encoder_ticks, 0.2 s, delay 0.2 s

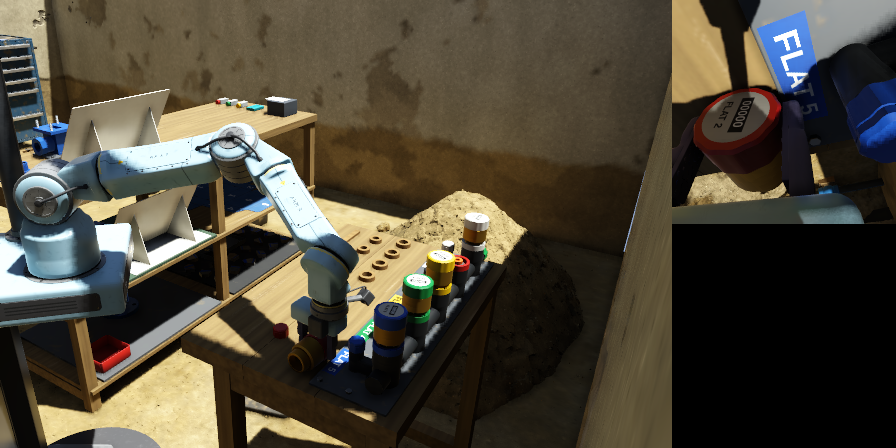R joints 10 74 -58 73 -94 -78 -90, 567 -383 31, 2 0 -100, 62 -79 1, 57. Torso joints 583. Base. Camera 341 -1201 674, 25 88 -41, 97 -26 3
2166,2888,1385,2882,983,1160,1026,57,583,0,0,2048

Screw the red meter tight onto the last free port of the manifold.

2144,2839,1371,2933,1011,1185,1013,47,582,0,0,2048
